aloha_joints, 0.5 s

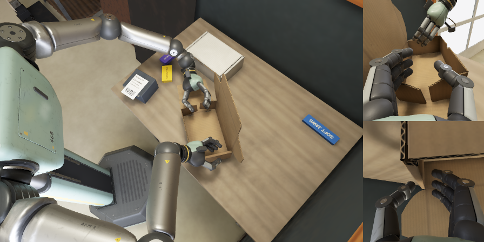R joints 87 35 -118 114 -47 -60 68, 592 -152 86, 74 -3 -67, 5 100 0, 31, tips 0 -25 145, 23 24 147, 0 24 146, -23 24 146. L joints 54 35 -81 59 -28 63 110, 585 62 96, -4 -100 -7, -97 6 -25, 41, tips 0 30 145, 23 -28 147, 0 -29 147, -23 -29 147. Torso joints 779. Base. Camera 496 -374 967, 0 41 -91, 96 -25 -11
[0.947, 0.615, -1.413, 1.038, -0.490, 1.102, 1.914, 0.33, 0.000, 0.030, 0.145, 0.023, -0.028, 0.147, 0.000, -0.029, 0.147, -0.023, -0.029, 0.147, 1.524, 0.619, -2.059, 1.994, -0.812, -1.049, 1.179, 0.25, 0.000, -0.025, 0.145, 0.023, 0.024, 0.147, 0.000, 0.024, 0.146, -0.023, 0.024, 0.146, 0.779, 0.000, 0.000, 0.000]

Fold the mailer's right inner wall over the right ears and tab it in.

[0.936, 0.603, -1.418, 1.012, -0.488, 1.116, 1.916, 0.35, 0.000, 0.033, 0.145, 0.023, -0.028, 0.147, 0.000, -0.029, 0.147, -0.023, -0.028, 0.147, 1.556, 0.603, -2.202, 2.021, -0.558, -1.200, 1.063, 0.25, 0.000, -0.025, 0.145, 0.023, 0.024, 0.147, 0.000, 0.024, 0.146, -0.023, 0.024, 0.146, 0.778, 0.000, 0.000, 0.000]
